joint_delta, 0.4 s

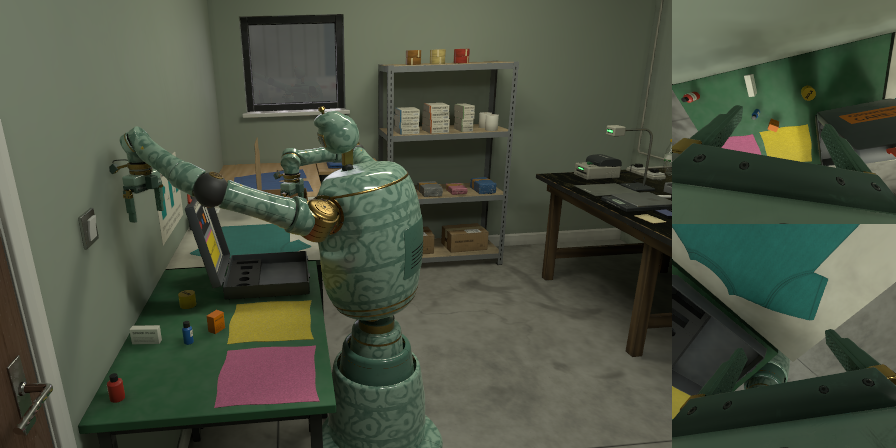R joints 118 53 -99 113 -115 110 -156, 464 -242 189, 0 0 -100, 0 -100 0, 110. L joints 134 45 -103 55 160 -144 73, 564 427 361, 0 1 -100, 11 -99 -1, 110. Torso joints 258. Base. Camera -605 1485 803, 43 -85 -32, -90 -44 -3

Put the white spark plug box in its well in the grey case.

R502510500506490507538500 L480543518556451543498487 B500500500
